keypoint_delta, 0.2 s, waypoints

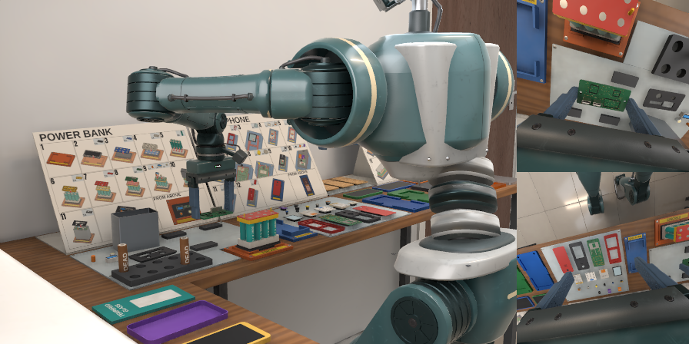R 197 186 1446, 0 100 0, -76 0 -65, 110. L -113 326 1344, -1 100 1, -74 0 -67, 86. Base. Camera 402, 0 17 98, 100 2 0

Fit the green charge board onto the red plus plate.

R500499500501501500501501500 L592460451502500504498500492 B500500500
